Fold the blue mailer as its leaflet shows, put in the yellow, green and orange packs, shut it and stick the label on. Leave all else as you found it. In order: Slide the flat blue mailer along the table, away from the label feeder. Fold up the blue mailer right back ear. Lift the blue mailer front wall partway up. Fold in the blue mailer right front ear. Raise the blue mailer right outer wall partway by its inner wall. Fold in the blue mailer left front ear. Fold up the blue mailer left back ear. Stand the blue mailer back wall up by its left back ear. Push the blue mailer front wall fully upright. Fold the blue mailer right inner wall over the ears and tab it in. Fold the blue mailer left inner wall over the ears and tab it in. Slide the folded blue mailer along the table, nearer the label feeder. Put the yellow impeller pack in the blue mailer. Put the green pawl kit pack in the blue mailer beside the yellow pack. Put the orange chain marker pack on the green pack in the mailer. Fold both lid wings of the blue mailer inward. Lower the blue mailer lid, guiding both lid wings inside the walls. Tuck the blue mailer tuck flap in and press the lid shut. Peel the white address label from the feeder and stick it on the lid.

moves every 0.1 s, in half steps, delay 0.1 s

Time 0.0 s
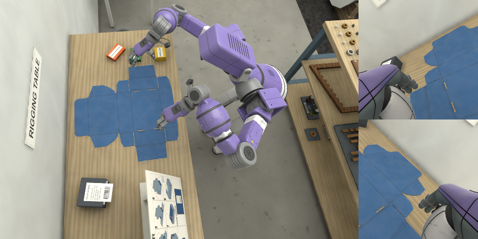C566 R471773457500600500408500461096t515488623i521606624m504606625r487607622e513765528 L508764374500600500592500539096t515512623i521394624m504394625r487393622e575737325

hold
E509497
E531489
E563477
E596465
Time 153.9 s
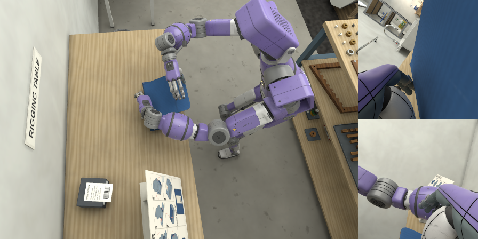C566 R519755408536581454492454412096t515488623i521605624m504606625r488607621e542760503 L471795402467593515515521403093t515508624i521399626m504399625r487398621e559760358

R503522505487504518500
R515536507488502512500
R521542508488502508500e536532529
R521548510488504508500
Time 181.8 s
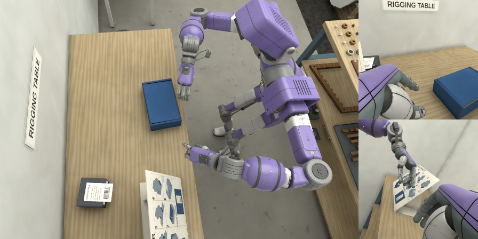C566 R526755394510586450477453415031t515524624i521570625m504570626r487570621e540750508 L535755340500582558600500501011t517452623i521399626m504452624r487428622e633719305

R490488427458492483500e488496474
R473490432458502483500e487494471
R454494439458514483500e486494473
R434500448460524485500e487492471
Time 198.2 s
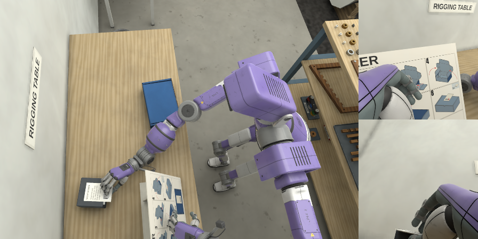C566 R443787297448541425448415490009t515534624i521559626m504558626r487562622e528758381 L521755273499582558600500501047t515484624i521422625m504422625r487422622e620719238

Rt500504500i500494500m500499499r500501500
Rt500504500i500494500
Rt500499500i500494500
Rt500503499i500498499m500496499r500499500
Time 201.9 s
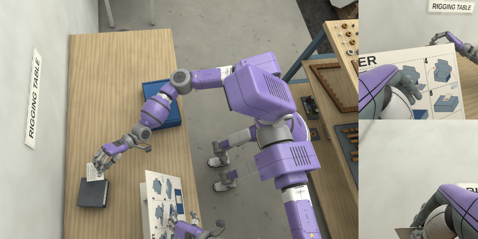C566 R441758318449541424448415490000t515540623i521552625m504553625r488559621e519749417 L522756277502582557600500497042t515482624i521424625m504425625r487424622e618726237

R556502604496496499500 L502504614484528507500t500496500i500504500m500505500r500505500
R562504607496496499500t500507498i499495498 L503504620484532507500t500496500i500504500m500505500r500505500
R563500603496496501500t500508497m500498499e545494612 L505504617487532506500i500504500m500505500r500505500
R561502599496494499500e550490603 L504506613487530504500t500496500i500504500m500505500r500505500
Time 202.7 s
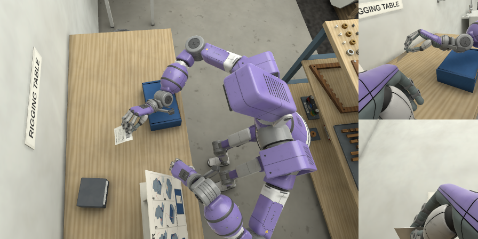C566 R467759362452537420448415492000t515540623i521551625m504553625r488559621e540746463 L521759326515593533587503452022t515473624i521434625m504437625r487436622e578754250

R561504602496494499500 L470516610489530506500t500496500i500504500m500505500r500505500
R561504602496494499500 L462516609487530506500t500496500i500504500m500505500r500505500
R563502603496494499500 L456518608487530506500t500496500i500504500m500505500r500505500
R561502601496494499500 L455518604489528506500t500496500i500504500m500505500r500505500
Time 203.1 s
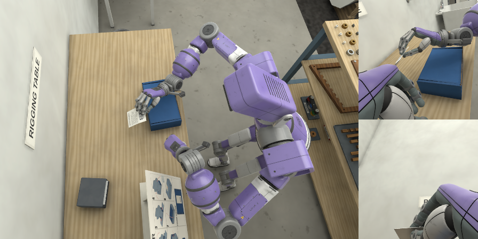C566 R480760385455535418447415493000t515540623i521551625m504553625r488559621e558739478 L513763350518596520574500433012t515468624i521439625m504443625r487442622e556756269

R561502602496494499500 L453520603489530506500t500495500i500504500m500505500r500505500
R561504601496496499500 L453520603489530506500t500495500i500504500m500505500r500505500
R559504598496496499500 L452520605488528508500t500495500i500505500e444466596
R553506589496494499500 L453520603488528508500t500495500i500505500e452460599
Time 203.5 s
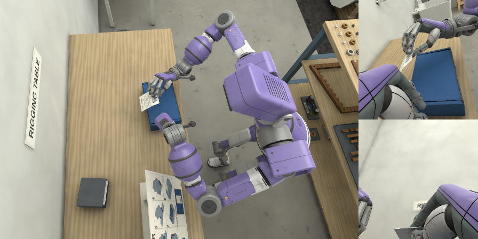C566 R493760406457533416447415494000t515540623i521551625m504553625r488559621e575729486 L503767372517598507557496418001t515463624i521444625m504449626r487448622e541751290

R536518561 L451520603489528506500t500495500i500505500e462462611
R517530531 L456520596489526506500t500498500i500502500e472460607
R504522513t501507498i500496498 L471512558495516505500t500495498i500503499m500502499e485470562
Rt501505499i500497499m500499500 L489504518500506502500t500490497i500506498m500503499
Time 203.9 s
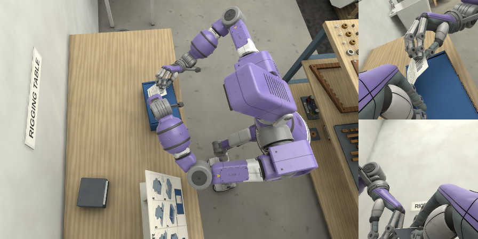C566 R498765415459532415447415494000t515540623i521551625m504553625r488559621e578727487 L494771391513599495541490409000t515459624i521448625m504450625r487449622e535743311

Lt501488495i499507497m500503498
Lt500497499i500502499m500501500
hold
hold
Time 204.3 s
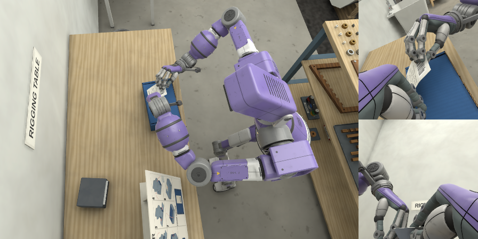C566 R498764415459532415447415494000t515540624i521552625m504553625r488559621e578727487 L494771390513599496541491409000t515458624i521447625m504451625r487449622e535742311

L498500500m500500499
R498500500
hold
R500500502 Li499503499
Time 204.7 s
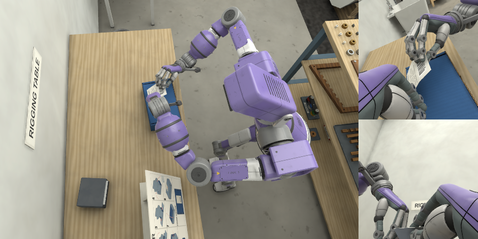C566 R498764415459532415447415494000t515540624i521552625m504553625r488559621e578727487 L494771390513599496541491409000t515458624i521447625m504450625r487449622e535742311

Lm500501500
hold
R502508498 L499502506
R502524498 L498504514
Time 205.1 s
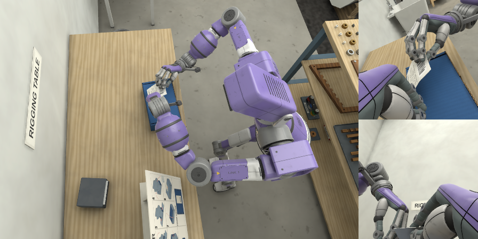C566 R498765415459532415447415494000t515540624i521552625m504553625r488559621e578727487 L494771391513599496541491409000t515458624i521448625m504450625r487449622e535742311

R506532499 L496506520e495486515
R512534502 L496506524e496482513
R517534505500500498500 L496504522e497484516
R520536504501500496500 L496504522e499488514
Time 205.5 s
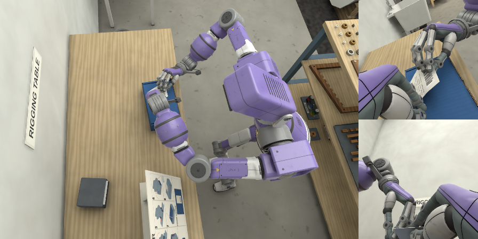C566 R501773416459532415447416494000t515540624i521552625m504553625r488559621e576729486 L493772396513599496541491409000t515458624i521448625m504450625r487449622e534740315

R520538504502500488500 L494506521e497484518
R518536503504500476500 L496508522e499490518
R511526504504502476500 L493512537e500484533
R506514501502502486500 L486524565e503470562
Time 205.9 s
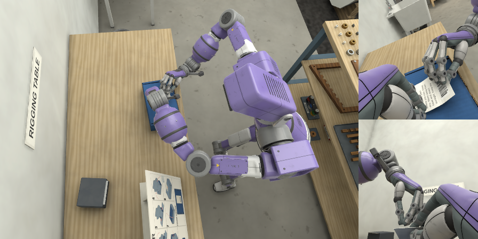C566 R504780416463540416435424493000t515540624i521552625m504553625r488559621e577729486 L492775403513599496541491409000t515458624i521448625m504450625r487449622e534736320

R502502500501500496500 L484532564e507472564
R500500502 L491534539e505488542
L495536515e505502515
L498534502
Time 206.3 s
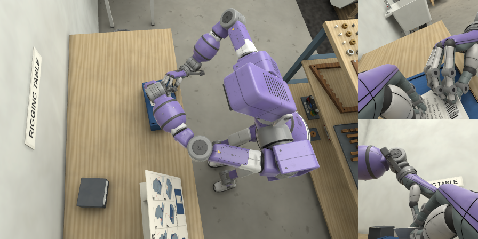C566 R504780416464540416435425492000t515540624i521552625m504553625r488559621e578728487 L490781411513599496541490409000t515458624i521448625m504450625r487449622e535733331

L500534500
L500534500
Rt500503499i500498499 L500528498
Rt500501500i500499500m500501500 L503528496
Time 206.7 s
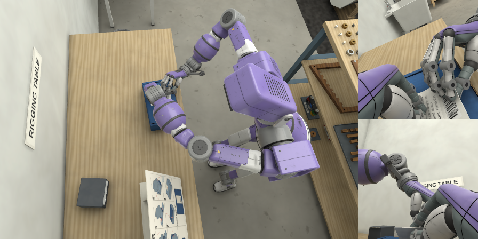C566 R504780416464540416435425492000t514539624i521552625m504552625r488559621e577729487 L489785411513599497541492409000t515460624i521450624m504453623r487451621e535735331

Rt501500500i500501500m500502500r500501500 Lt501491498i500502500m500499501
Rt501499500i500502500m500503501r500502500 Lt502489496i500504499m500502500r500501501
Rt502499500i500503500m500503501r500503500 Lt501492498i500501500m500501501r500503501
Rt502498499i500504500m500504500r500504500
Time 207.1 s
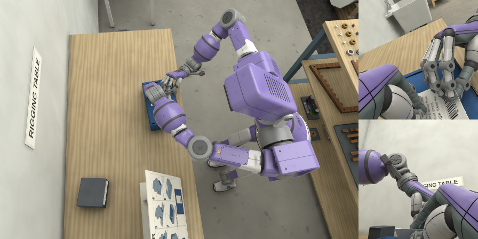C566 R504780416464540416435425492003t514537624i521554625m504556626r488562621e577729487 L489785412512599497541492409000t515460624i521451625m504454624r487453621e535735331

Rt502495499i500507500m500505499r500504500
Rt502495500
Rt502495500m500503500r500500501
Rr499498501
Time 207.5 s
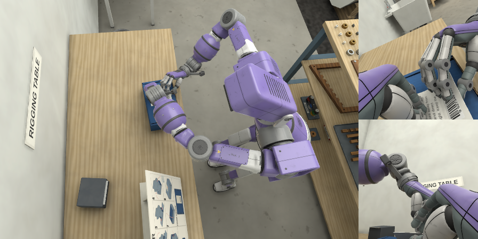C566 R504780416464540416435424492015t514530624i521560625m504560625r488564621e577729487 L489785412512599497541492409000t515459625i521451625m504454624r487454621e535735331

R502502502t503498500r499496501
R508506503
R511508504t503501500r500498500
R515504505
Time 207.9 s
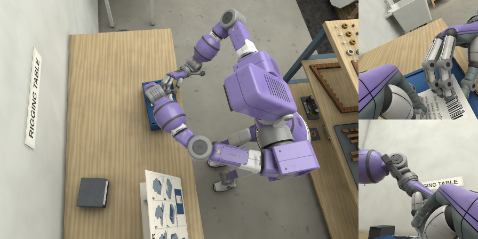C566 R506781416464540416435424492015t513530624i521561625m504561625r487561622e578729487 L489785412512599497541492409000t515459625i521451625m504454624r488454621e535735331

R519502506t504502500
R521500508t506501500
R525498509
R529496509 L497526493i500501499m500497501r500494501
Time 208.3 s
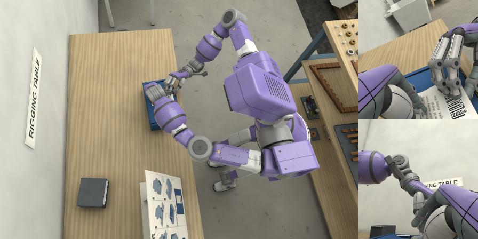C566 R510781417463540416435424492014t517532624i521561625m504561625r487561622e579727487 L490785412513599497541492409000t515460625i521451625m504455623r488455621e535735331

R519496508t500501500
Rt498501500 Lt501490497i500502499
Rt497501500 Lt501489496i499504499m500498501
Lt501488496m500499501
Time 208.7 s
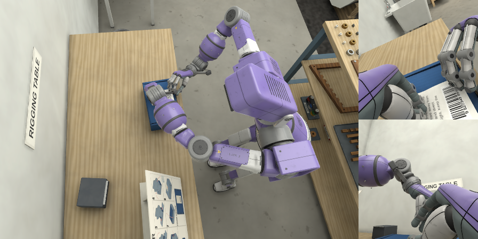C566 R513781418464540416435424492013t516532624i521561625m504561625r487561622e581725487 L490785412513599497541492409000t515459625i521450624m504454623r488452621e535735331

Lt501489496m500502501r499501501
Lt501492497i500502499m500501501
hold
R496504499
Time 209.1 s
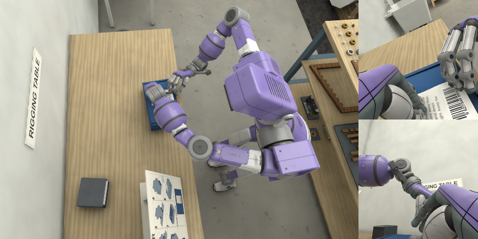C566 R513781418464540416435424492013t515533624i521561625m504561625r487561622e581725487 L490785412512599497541492409000t515460625i521451624m504455623r487454621e535735331

hold
R496502501
hold
hold
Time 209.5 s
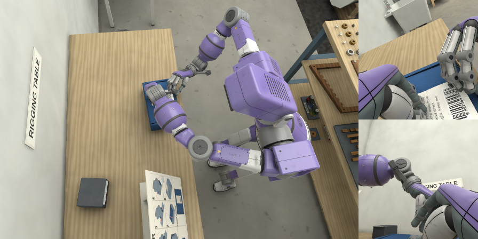C566 R513781418464540416435424492013t515533624i521561625m504561625r487561622e581726487 L490785412512599496541492409000t515460624i521451624m504455623r487454621e535735331

R513460504t500497500i500504500m500504500r500504500e540472505 L497504493
R528422513500504500500 L499484494
R518426534500508500500t500491500i500509500m500509500r500509500 L503478496m500497501r500495500
R498454557500510500500t500487500i500512500m500512500r500510500 L512482500t501491497i499504499m500499499r500496500
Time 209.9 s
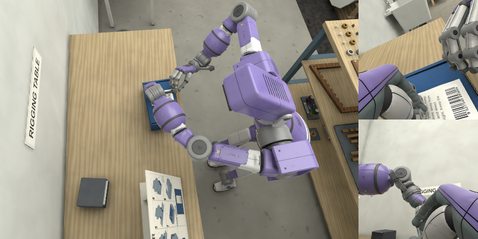C566 R516769422461540417435425494021t515529624i521565625m504565625r487565622e592717488 L490782411513599496541491409000t515459624i521449625m504453625r487452621e535734330

R475474581500514500500t500483500i500516500m500515500r500515500 L529494507t501490497
R462484597500518500500t500482500i500517500m500516500r501513500 L545502510500502500500t501489496i499506498m500501499
R456486606500520500500t500482500i500518500m500518500r500518500 L543504510e497498481
R459486604500520500500t500482500i500518500m500519500r500519499 L528504505e498496489
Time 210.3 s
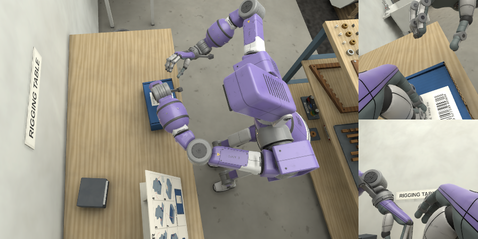C566 R507764445450541424434425503067t515506624i521589626m504588625r488586622e596713487 L498782413513599496540491409000t515457624i521448626m504451624r487449621e534733326

R456486606500522500500t501486501i500517500m500519500r500518499 L514508503t501494498i500505498m500501500e501502494
R456486606498522500500t500486499m500515500r500514500 L506516501t501498499i500503499m500500501e500506500
R457486604500520500500t500491498i500506499r500508500 L502522500i500502499
R460488594500518500500i500504499m500504500r500506500 L502526500
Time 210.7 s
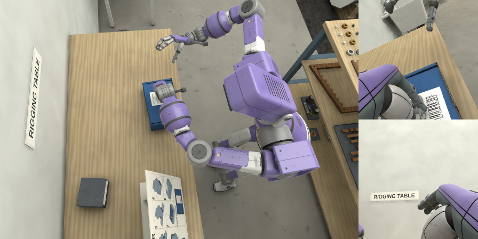C566 R498760469439540432435425513096t515490624i521602625m504605625r487604622e595713487 L500785413513599496540491409000t515459624i521449625m504452624r487449621e534734326

R475494559500512502500t500497499r500504500 L500518500m500499500
R491500519 L500512498i500501500
R498502502500502500500r500501500 L502494498t500496499
L508478499
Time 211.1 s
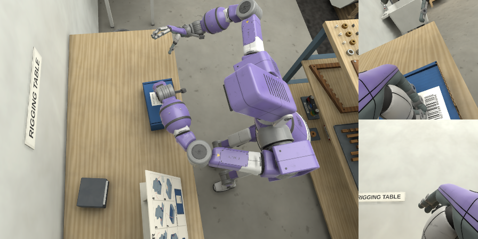C566 R495760473436540434436424516096t515488623i522606624m504606625r487607622e593714487 L500785413513599496540491409000t515459624i521448626m504451624r487450621e534735326

L528478505
L545492508
L537504507
L519510506
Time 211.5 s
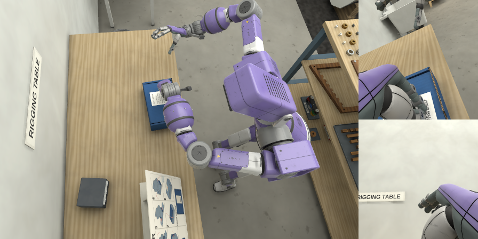C566 R496760473436540434436424516096t515488623i522606624m504606625r487607622e593714487 L507782415513599496540491409000t515458624i521448626m504451625r487449621e534733324

L506522503
L502530500
L500524498
hold
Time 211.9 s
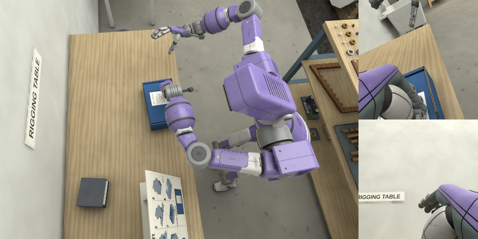C566 R496760473436540434436424516096t515488623i522606624m504606625r487607622e593714487 L508785415512599497541492409000t515459624i521449625m504452624r487450621e534735324

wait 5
R500500500
hold
R500500500 Lt500497499
Li500500499
hold
hold
